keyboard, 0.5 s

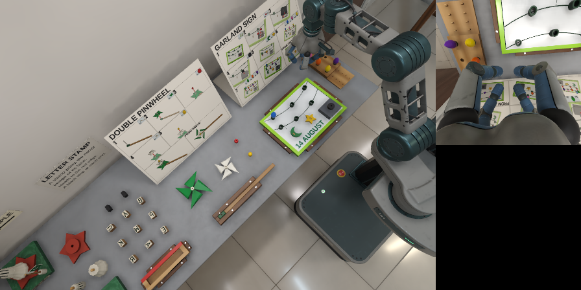R 236 919 661, 0 100 -1, -99 0 12, 38, tips 0 -28 157, 28 0 157, 0 29 158, -28 0 157. Base. Camera 1040, -10 94 32, 99 11 0

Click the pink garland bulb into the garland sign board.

> d47 f49 w78 x1
